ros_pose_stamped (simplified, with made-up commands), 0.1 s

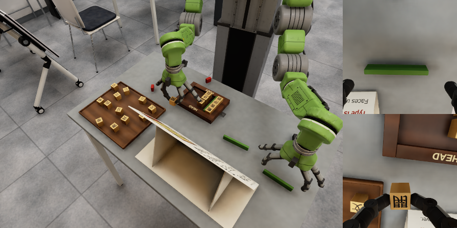R 430 -96 83, 1 -1 -100, 0 100 -1, 126, tips 18 -101 130, 18 104 128, -18 19 148, -18 -19 148. L 529 390 61, 0 0 -100, 19 98 0, 126, tips 18 99 131, 18 -103 128, -18 -67 146, -18 68 147. Base. Camera 986 284 782, -51 -38 -77, -53 85 -6
right_pose: {position: {x: 0.4301, y: -0.0964, z: 0.0827}, orientation: {x: 0.001, y: 1.000, z: -0.006, w: 0.003}}
right_gripper: {position: 0.1261}
right_thumb: {thumb_x: 0.0184, thumb_y: -0.1008, thumb_z: 0.1302}
right_index: {index_x: 0.0184, index_y: 0.1040, index_z: 0.1277}
right_middle: {middle_x: -0.0184, middle_y: 0.0192, middle_z: 0.1477}
right_ring: {ring_x: -0.0184, ring_y: -0.0188, ring_z: 0.1479}
left_pose: {position: {x: 0.5287, y: 0.3901, z: 0.0614}, orientation: {x: -0.096, y: -0.995, z: 0.001, w: 0.001}}
left_gripper: {position: 0.1261}
left_thumb: {thumb_x: 0.0184, thumb_y: 0.0987, thumb_z: 0.1309}
left_index: {index_x: 0.0184, index_y: -0.1035, index_z: 0.1282}
left_middle: {middle_x: -0.0184, middle_y: -0.0674, middle_z: 0.1465}
left_ring: {ring_x: -0.0184, ring_y: 0.0675, ring_z: 0.1467}
base: {forward: 0.0000, left: 0.0000, turn_left: 0.000}

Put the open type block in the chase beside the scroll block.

right_pose: {position: {x: 0.3989, y: -0.0460, z: 0.0784}, orientation: {x: 0.038, y: 0.999, z: 0.000, w: -0.002}}
right_thumb: {thumb_x: 0.0184, thumb_y: -0.1000, thumb_z: 0.1307}
right_index: {index_x: 0.0184, index_y: 0.1038, index_z: 0.1279}
right_middle: {middle_x: -0.0184, middle_y: 0.0122, middle_z: 0.1454}
right_ring: {ring_x: -0.0184, ring_y: -0.0116, ring_z: 0.1461}
left_pose: {position: {x: 0.5287, y: 0.3901, z: 0.0614}, orientation: {x: -0.096, y: -0.995, z: 0.000, w: 0.000}}
left_thumb: {thumb_x: 0.0184, thumb_y: 0.0989, thumb_z: 0.1312}
left_index: {index_x: 0.0184, index_y: -0.1032, index_z: 0.1283}
left_ring: {ring_x: -0.0184, ring_y: 0.0680, ring_z: 0.1463}
base: {forward: 0.0001, left: 0.0000, turn_left: 0.000}
